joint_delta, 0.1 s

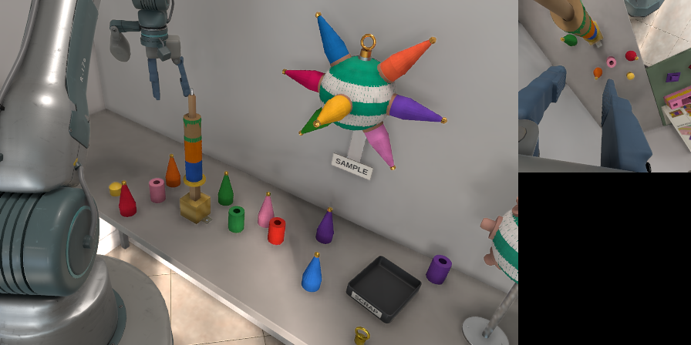R joints -33 40 77 0 62 -12, 578 355 355, 1 0 -100, -71 71 -1, 59. Torso joints 312. Base. Camera -108 -385 799, 70 43 -57, 56 -83 7

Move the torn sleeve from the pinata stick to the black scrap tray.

R523458501501542457500 B500500500
